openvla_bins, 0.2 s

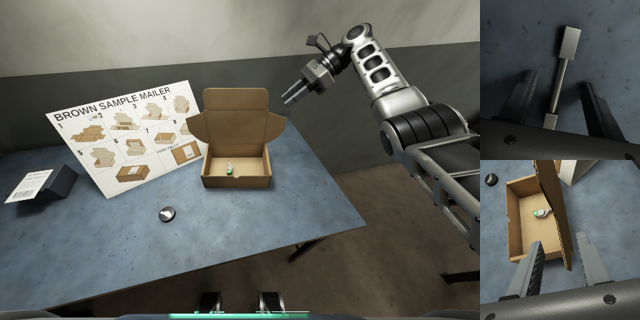R 152 -193 511, -71 51 50, -1 -71 71, 36. L -707 292 413, -1 64 77, 99 -8 8, 49. Base. Head 0 49. Camera 518, 0 -66 -75

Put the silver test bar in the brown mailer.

128 128 128 128 128 128 83 128 128 128 128 129 129 21 128 128 128 128 128
